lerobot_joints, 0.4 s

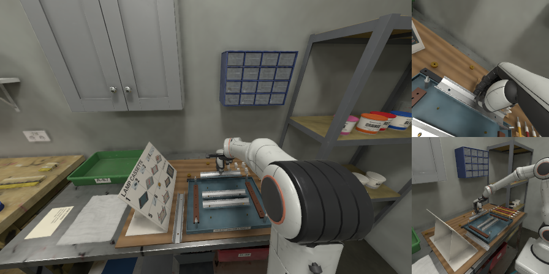R joints 2 9 109 -5 28 -10, 675 6 105, 2 1 -100, 100 -2 2, 0, tips 21 58 176, 33 75 178, 9 76 177, -14 60 80, -31 59 72. Torso joints 435. Base. Head -5 28. Camera 33 149 680, 88 -7 -46, -8 -100 0
{"j1.pos": 1.9, "j2.pos": 8.8, "j3.pos": 108.9, "j4.pos": -4.6, "j5.pos": 27.7, "j6.pos": -9.5, "grip.pos": 0, "thumb_x.pos": 21.2, "thumb_y.pos": 57.7, "thumb_z.pos": 176.0, "index_x.pos": 33.1, "index_y.pos": 75.1, "index_z.pos": 177.7, "middle_x.pos": 8.6, "middle_y.pos": 75.5, "middle_z.pos": 177.0, "ring_x.pos": -14.0, "ring_y.pos": 60.3, "ring_z.pos": 79.8, "little_x.pos": -31.0, "little_y.pos": 59.5, "little_z.pos": 72.2, "t1.pos": 434.9, "forward.pos": 0.0, "left.pos": 0.0, "turn_left.pos": 0.0, "pan.pos": -4.7, "tilt.pos": 27.6}

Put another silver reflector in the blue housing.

{"j1.pos": 2.9, "j2.pos": 5.3, "j3.pos": 117.4, "j4.pos": 0.6, "j5.pos": 23.1, "j6.pos": -13.0, "grip.pos": 0, "thumb_x.pos": 24.3, "thumb_y.pos": 79.4, "thumb_z.pos": 167.4, "index_x.pos": 30.6, "index_y.pos": 64.6, "index_z.pos": 173.9, "middle_x.pos": 8.0, "middle_y.pos": 66.3, "middle_z.pos": 172.5, "ring_x.pos": -14.2, "ring_y.pos": 60.6, "ring_z.pos": 79.6, "little_x.pos": -30.3, "little_y.pos": 59.0, "little_z.pos": 72.9, "t1.pos": 435.0, "forward.pos": 0.0, "left.pos": 0.0, "turn_left.pos": 0.0, "pan.pos": -4.7, "tilt.pos": 27.6}
